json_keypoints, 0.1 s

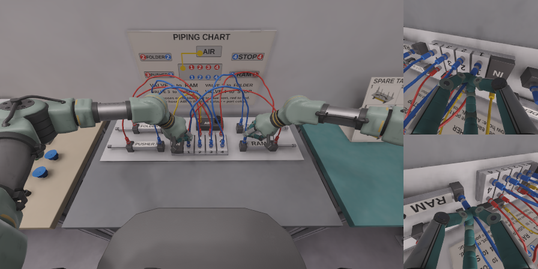R 568 -195 117, 31 43 -85, 48 70 53, 0, tips 0 -4 142, 7 1 148, -7 0 148. L 547 61 114, 24 -36 -90, -52 73 -44, 0, tips 0 3 142, 7 -2 147, -6 -3 147. Base. Head 0 50. Camera 102 -1 672, 64 0 -77, 0 -100 0
{"right": {"points": [530.8, -247.1, 218.5, 563.0, -202.4, 111.4, 572.5, -188.4, 122.0], "thumb": [0.0, -4.3, 142.3], "index": [6.9, 0.7, 148.0], "middle": [-6.7, 0.2, 148.4]}, "left": {"points": [517.9, 105.1, 221.5, 541.9, 68.6, 109.2, 552.4, 54.0, 118.0], "thumb": [0.0, 3.1, 141.9], "index": [6.7, -1.8, 147.2], "middle": [-6.3, -3.2, 146.9]}, "base": [0.0, 0.0, 0.000], "head": [0.000, 0.874]}

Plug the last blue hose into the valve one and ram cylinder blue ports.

{"right": {"points": [541.8, -231.8, 224.6, 548.6, -221.5, 101.0, 582.7, -172.4, 123.5], "thumb": [0.0, 14.6, 128.9], "index": [-31.2, -18.3, 111.5], "middle": [32.9, -18.7, 110.4]}, "left": {"points": [526.5, 88.2, 224.5, 528.5, 85.3, 101.0, 561.3, 39.1, 116.6], "thumb": [0.0, -15.4, 128.8], "index": [-29.1, 16.9, 113.6], "middle": [27.7, 15.8, 114.4]}, "base": [-0.1, 0.0, 0.000]}
